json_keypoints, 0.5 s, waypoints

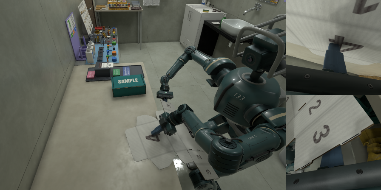R 346 -231 737, 13 82 -55, 98 -1 21, 0. L 484 24 821, 68 -5 -73, -3 100 -9, 0. Base. Camera 637 527 1525, -13 -75 -65, -99 15 2
{"right": {"points": [330.1, -329.6, 803.3, 336.2, -230.9, 734.5, 355.7, -231.1, 738.8]}, "left": {"points": [403.2, 29.2, 909.1, 484.2, 33.7, 820.0, 484.8, 13.8, 821.9]}, "base": [0.0, 0.0, 0.000]}

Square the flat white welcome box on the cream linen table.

{"right": {"points": [330.7, -328.8, 836.0, 336.5, -230.0, 767.3, 356.0, -230.2, 771.6]}, "left": {"points": [403.8, 29.5, 902.3, 482.8, 34.2, 811.5, 483.5, 14.3, 813.3]}, "base": [0.1, 0.0, 0.000]}
